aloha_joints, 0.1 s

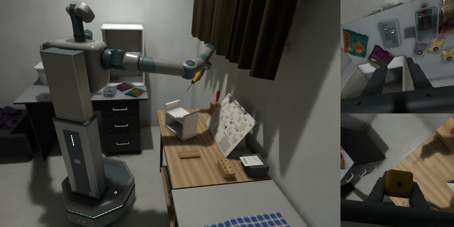R joints 61 74 -44 69 -85 97 -160, 563 -661 320, 15 30 -94, -43 -84 -34, 42. L joints 74 49 -61 123 71 -101 83, 590 249 338, 34 -1 -94, -26 96 -11, 51. Torso joints 756. Base. Camera -1083 -851 909, 84 20 -50, 26 -97 4
[1.289, 0.857, -1.073, 2.147, 1.235, -1.765, 1.443, 0.40, 1.059, 1.298, -0.761, 1.199, -1.483, 1.699, -2.788, 0.33, 0.756, 0.000, 0.000, 0.000]

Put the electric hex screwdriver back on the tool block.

[1.288, 0.857, -1.073, 2.147, 1.235, -1.764, 1.443, 0.40, 1.050, 1.320, -0.782, 1.137, -1.618, 1.607, -2.729, 0.25, 0.756, 0.000, 0.000, 0.000]
